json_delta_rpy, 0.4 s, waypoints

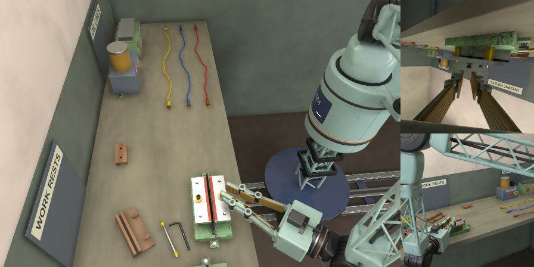R 589 407 113, 77 -64 -6, 64 77 1, 22. Base. Camera 718 784 849, -7 -64 -77, -100 10 0

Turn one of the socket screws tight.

{"arm": {"position": {"x": 6.3, "y": 1.6, "z": 11.1}, "rotation": {"roll": 11.6, "pitch": 19.4, "yaw": -12.5}}, "base": {"forward": 0.1, "left": 0.1, "turn_left": 0.0}}
